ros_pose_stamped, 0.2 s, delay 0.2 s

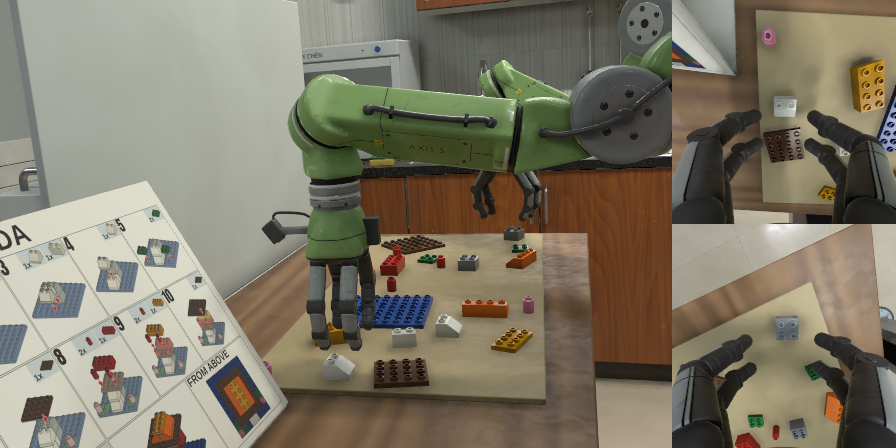R 414 -446 69, 0 0 -100, -95 32 0, 68, tips 18 -42 147, 18 42 147, -18 42 147, -18 -42 146. L 522 245 69, 0 0 -100, 9 -100 0, 50, tips 18 33 146, 18 -33 146, -18 -33 146, -18 33 146. Base. Camera 234 1015 366, 35 -92 -20, -94 -34 -8
right_pose: {position: {x: 0.4141, y: -0.4455, z: 0.0692}, orientation: {x: 0.582, y: -0.813, z: 0.000, w: 0.001}}
right_gripper: {position: 0.0679}
right_thumb: {thumb_x: 0.0184, thumb_y: -0.0422, thumb_z: 0.1468}
right_index: {index_x: 0.0184, index_y: 0.0417, index_z: 0.1465}
right_middle: {middle_x: -0.0184, middle_y: 0.0417, middle_z: 0.1465}
right_ring: {ring_x: -0.0184, ring_y: -0.0418, ring_z: 0.1464}
left_pose: {position: {x: 0.5219, y: 0.2447, z: 0.0687}, orientation: {x: -0.999, y: -0.047, z: 0.002, w: 0.002}}
left_gripper: {position: 0.0496}
left_thumb: {thumb_x: 0.0184, thumb_y: 0.0328, thumb_z: 0.1463}
left_index: {index_x: 0.0184, index_y: -0.0328, index_z: 0.1464}
left_middle: {middle_x: -0.0184, middle_y: -0.0328, middle_z: 0.1464}
left_ring: {ring_x: -0.0184, ring_y: 0.0327, ring_z: 0.1464}
base: {forward: 0.0000, left: 0.0000, turn_left: 0.000}

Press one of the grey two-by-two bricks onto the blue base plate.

right_pose: {position: {x: 0.4081, y: -0.4435, z: 0.0610}, orientation: {x: 0.582, y: -0.813, z: 0.002, w: 0.000}}
right_gripper: {position: 0.0682}
right_thumb: {thumb_x: 0.0184, thumb_y: -0.0425, thumb_z: 0.1467}
right_index: {index_x: 0.0184, index_y: 0.0422, index_z: 0.1464}
right_middle: {middle_x: -0.0184, middle_y: 0.0422, middle_z: 0.1464}
right_ring: {ring_x: -0.0184, ring_y: -0.0421, ring_z: 0.1464}
left_pose: {position: {x: 0.5178, y: 0.2460, z: 0.0706}, orientation: {x: -0.999, y: -0.047, z: 0.001, w: 0.001}}
left_gripper: {position: 0.0498}
left_index: {index_x: 0.0184, index_y: -0.0331, index_z: 0.1464}
left_middle: {middle_x: -0.0184, middle_y: -0.0331, middle_z: 0.1464}
left_ring: {ring_x: -0.0184, ring_y: 0.0331, ring_z: 0.1464}
base: {forward: -0.0001, left: 0.0001, turn_left: 0.000}
